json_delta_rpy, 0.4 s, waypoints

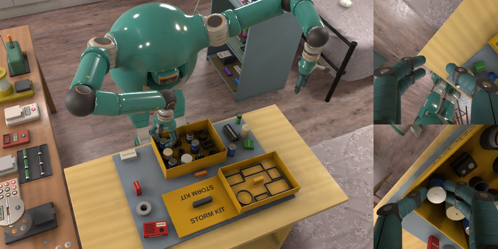R 363 -93 767, -2 -6 -100, 64 76 -6, 22, tips 0 -20 145, 12 19 146, -12 20 146. L 414 458 928, 0 0 -100, 64 -77 0, 32, tips 0 25 146, 12 -24 147, -12 -24 147. Base. Camera 1184 -361 1893, -59 26 -76, 37 93 3

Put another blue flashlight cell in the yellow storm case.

{"right": {"position": {"x": 2.0, "y": -0.1, "z": 17.2}, "rotation": {"roll": 0.2, "pitch": 0.1, "yaw": 0.2}, "grip": 0.23, "thumb": {"thumb_x": 0.0, "thumb_y": -3.3, "thumb_z": 0.2}, "index": {"index_x": 0.0, "index_y": 2.6, "index_z": -0.1}, "middle": {"middle_x": 0.0, "middle_y": 2.6, "middle_z": -0.1}}, "left": {"position": {"x": 0.0, "y": -0.2, "z": 0.5}, "thumb": {"thumb_x": 0.0, "thumb_y": 0.0, "thumb_z": 0.1}, "index": {"index_x": 0.0, "index_y": 0.1, "index_z": -0.1}, "middle": {"middle_x": 0.0, "middle_y": -0.1, "middle_z": -0.1}}}
